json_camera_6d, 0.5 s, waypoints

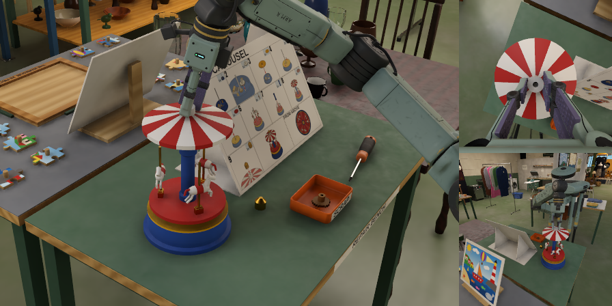R -77 -95 1176, -28 79 55, 21 -51 84, 27. Base. Camera 835, 4 -85 -52
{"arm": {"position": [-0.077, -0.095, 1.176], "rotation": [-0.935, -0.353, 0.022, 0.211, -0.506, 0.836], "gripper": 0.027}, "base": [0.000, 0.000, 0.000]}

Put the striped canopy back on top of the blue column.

{"arm": {"position": [-0.077, -0.074, 1.189], "rotation": [-0.935, -0.353, 0.022, 0.211, -0.506, 0.836], "gripper": 0.017}, "base": [0.000, 0.000, 0.000]}
